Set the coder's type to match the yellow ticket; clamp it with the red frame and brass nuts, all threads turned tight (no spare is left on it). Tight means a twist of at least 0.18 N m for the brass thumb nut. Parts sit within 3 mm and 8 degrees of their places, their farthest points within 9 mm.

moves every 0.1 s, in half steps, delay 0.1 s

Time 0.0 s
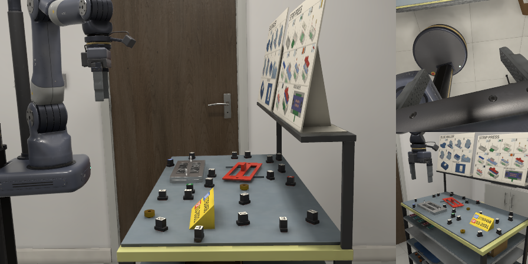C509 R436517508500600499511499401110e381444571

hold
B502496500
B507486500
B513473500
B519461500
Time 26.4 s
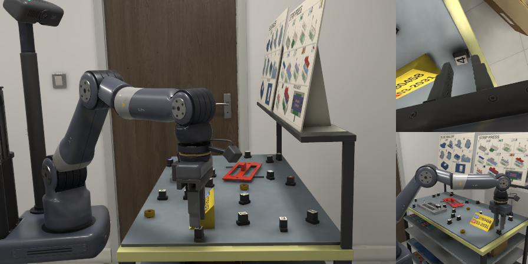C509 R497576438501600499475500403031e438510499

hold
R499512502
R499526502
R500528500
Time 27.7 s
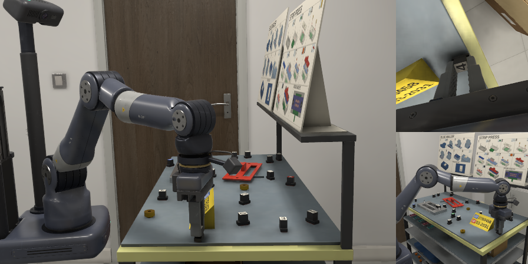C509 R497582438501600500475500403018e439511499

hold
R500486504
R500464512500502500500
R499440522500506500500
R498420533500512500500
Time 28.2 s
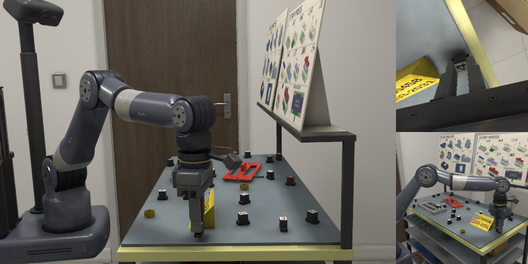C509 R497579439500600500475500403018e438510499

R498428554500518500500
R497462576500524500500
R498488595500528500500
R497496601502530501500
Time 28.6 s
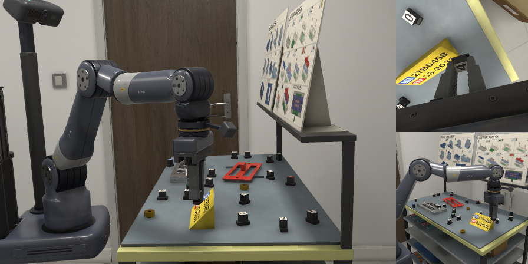C509 R497566450501600499462499407018e435502508

R495496605502532501500
R495498605500532500500
R496498603500532500500
R499498602500532500500
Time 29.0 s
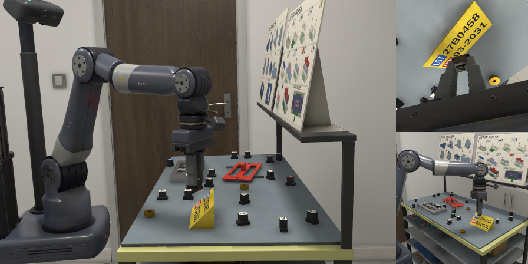C509 R496565472500600499442499419018e428493521

R498500604500532500500
R498500604503532499500
R497500601503532499500
R497498601500532500500
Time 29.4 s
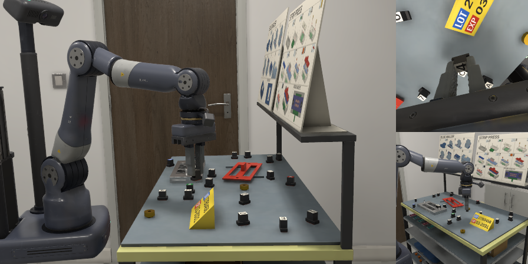C509 R496566492500600499426499433018e422488532

R498496604500532500500
R497494601503532499500
R496496598503530499500
R496498603500532500500
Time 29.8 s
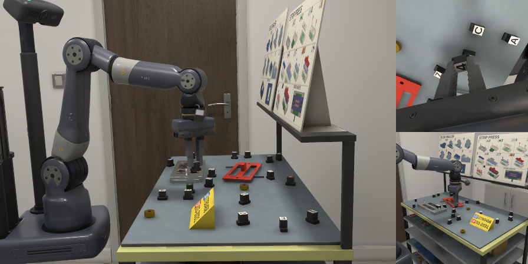C509 R496565517501600499411500455018e417486540

R498500604500532500500
R499502602502532501500
R498504599503532499500
R497506601501532498500
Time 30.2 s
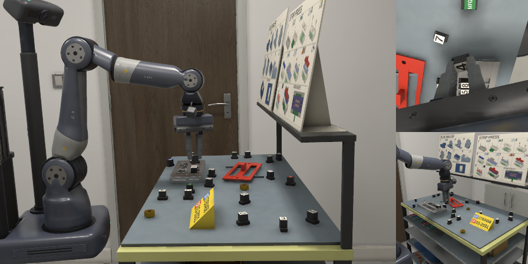C509 R495565539500600499403500477018e414485545

R498510595500530500500
R498516588502528501500
R498520565503522499500
R499524538501514498500
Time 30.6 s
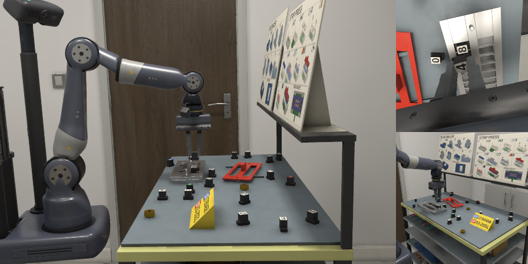C509 R495568560500600499400500499018e415485549

R499520518500506500500
hold
R500500500
hold
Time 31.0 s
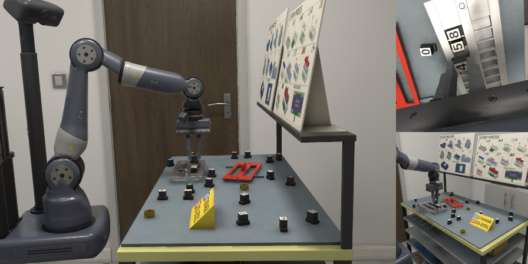C509 R495572566500600499400501506018e416486551

hold
hold
hold
R500500496
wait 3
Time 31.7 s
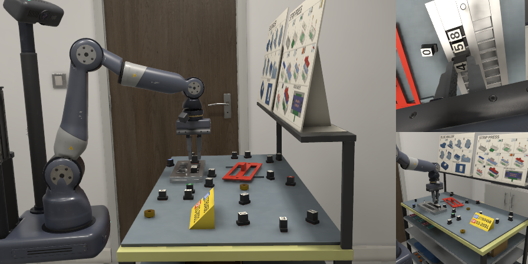C509 R495572566501600500400501506018e416486551

R498516499
R496534498503500499500
R496532498
R498520499
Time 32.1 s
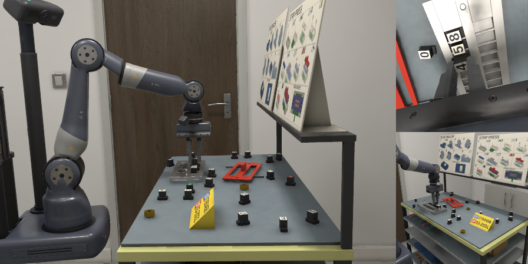C509 R495575566501600500400501506018e417486551

R500514500
R500512500
R498506499
hold
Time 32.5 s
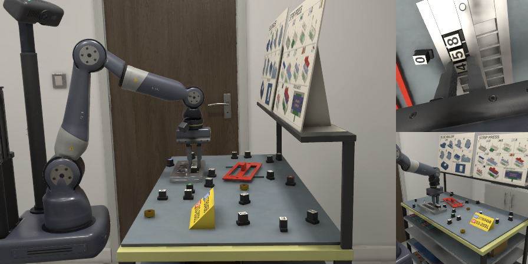C509 R495579566501600501400501506018e419486551

hold
R499500497500500500513
hold
hold
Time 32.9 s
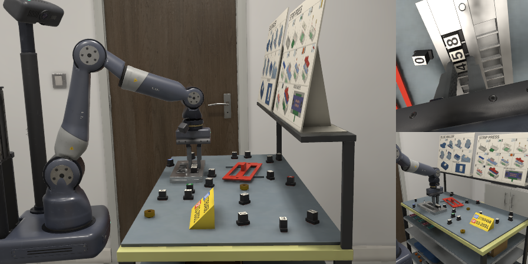C509 R495579566501600501400501506018e419486551

R500500500
R500496500
R504482497500502500500
R508468493500506500500
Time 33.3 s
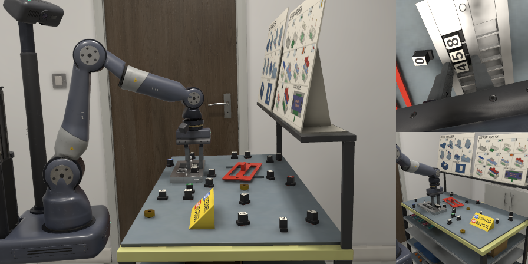C509 R495579566501600501400501506031e419486551

R528466483500514500500
R546474475500522500500
R553490470499526502500
R548504471499524502500
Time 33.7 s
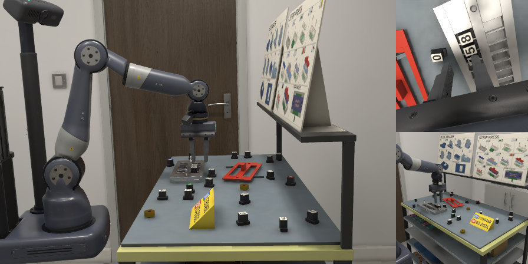C509 R501573563501600501401501516031e421487550

R531516481500516500500
R517522489499510497500
hold
R501504498500500500500
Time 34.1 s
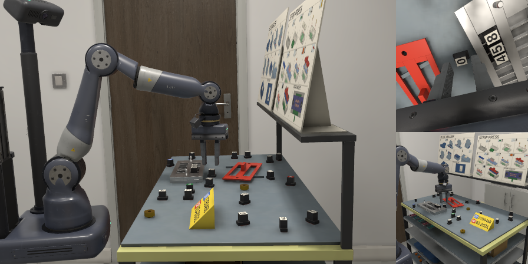C509 R508576558501600500404501529031e428490550

R498500499
hold
hold
hold
R500512500
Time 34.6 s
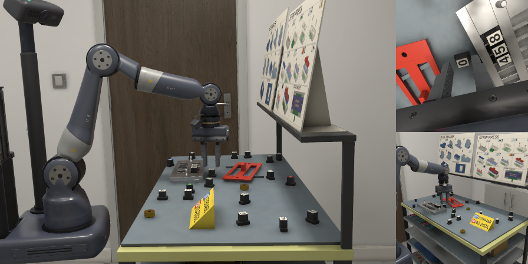C509 R508576558500600500404500529031e429490550

R500524500
R497526501
R498518499
R498510499
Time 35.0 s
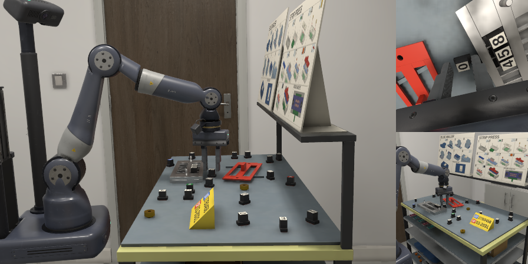C509 R508580558500600500404500529031e430491550

hold
hold
hold
R498498499500500500479
hold
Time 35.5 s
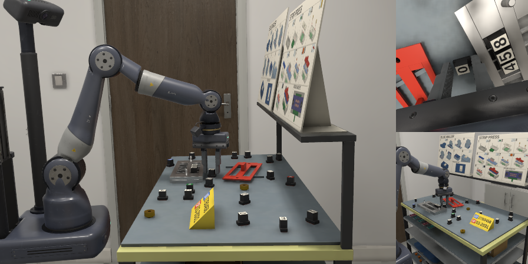C509 R508582558500600500404500529030e431491550

hold
hold
hold
hold
R498486499500494500500
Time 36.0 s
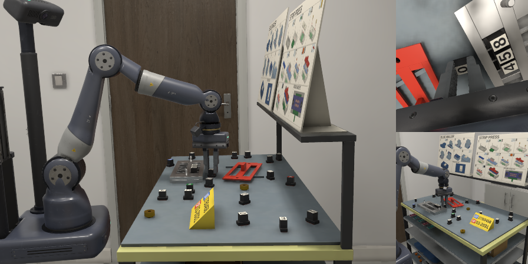C509 R508582558500600500404500529018e431491550

R497462501500484500500
R495448504501468498500
R492452507500448500500
R489466508500434500500
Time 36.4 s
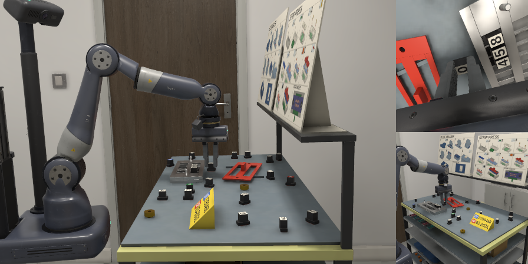C509 R508575559501600500401501516018e428489550

R489478508500430500500
R489486508500428500500
R489490508500428500500
R489492508500428500500
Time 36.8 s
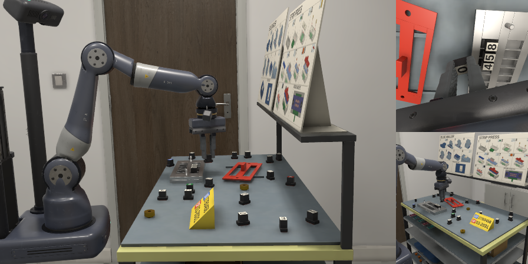C509 R506570561501600500406501465018e425488550

R489494508500430500500
R489498508500428500500
R489500508500428500500
R489498508500428500500
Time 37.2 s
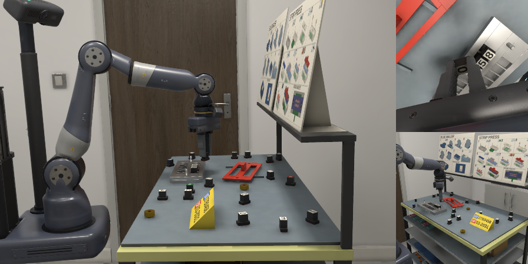C509 R504569563501600500438501422018e423488551

R489498508500428500500
R489498508500426500500
R488500509500426500500
R488500509500428500500
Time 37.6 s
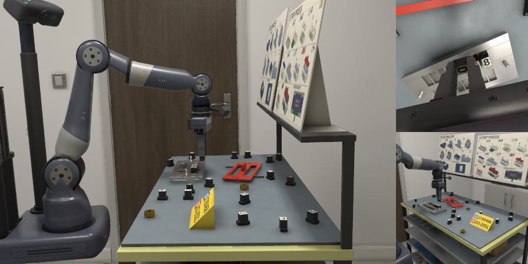C509 R502569564501600500481500402018e421487551

R489500508500428500500
R490500506500428500500
R489500508500428500500
R491498509500428500500
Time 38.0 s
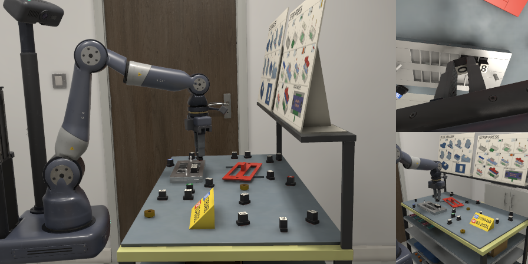C509 R499569566501600500541500409018e419486551

R491498509500426500500
R489500508500428500500
R489500508500428500500
R489500508500430500500
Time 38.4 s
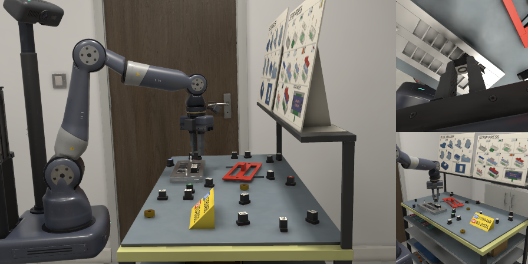C509 R497569568501600500582499443018e418486552

R490502506500436500500
R493508505500450500500
R495514504500468500500
R496514503500484500500
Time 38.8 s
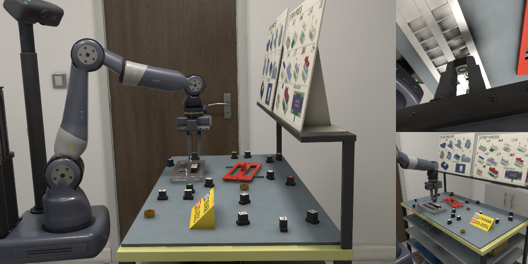C509 R495570570501600500599499486018e417486552

R498506499500494500500
hold
hold
hold
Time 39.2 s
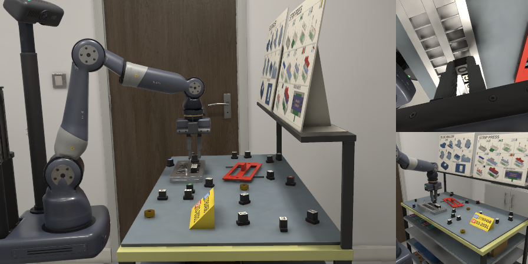C509 R495572570501600500600499494018e417486552

R498516499
R498532499
R498530499
R500518500
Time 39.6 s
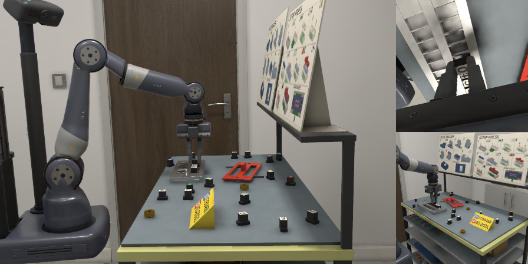C509 R495576570500600500600500494018e418486552

R500512500499498497500
R498512499
R498506499500500500500
hold
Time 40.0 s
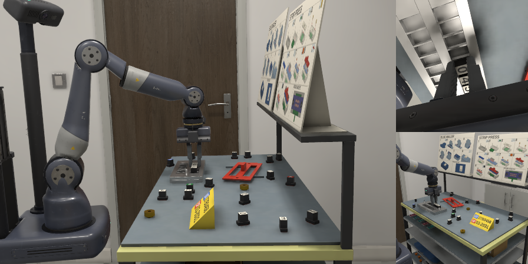C509 R495579571502600500600498495018e419486553

hold
R499500497
hold
hold
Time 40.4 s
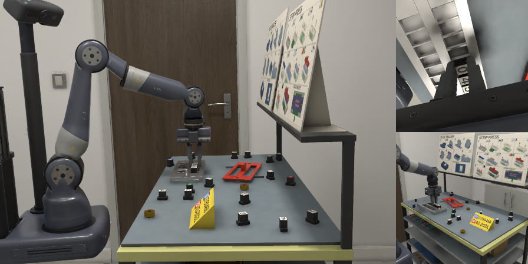C509 R495579570501600500600499494018e419487553

R498500499500500500513
hold
hold
hold
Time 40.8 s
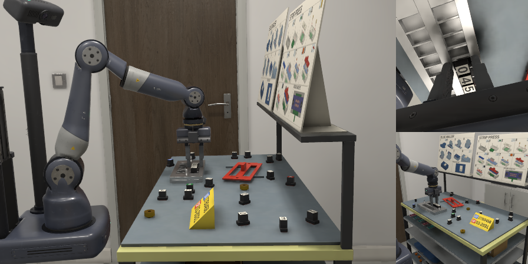C509 R495579570501600500600499494031e419487553

R504488502501502498500
R509468505502506496500
R527452517502516492500
R553446536504532484500
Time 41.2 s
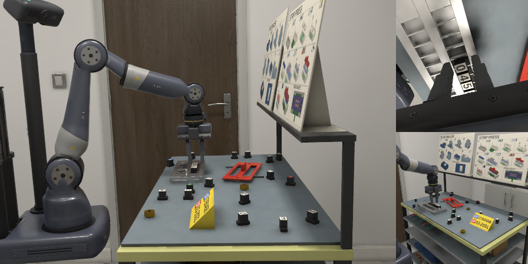C509 R497575571503600500600497491031e419486552

R573450549509544480500
R584454555513552477500
R589464558516554475500
R591470559519554474500
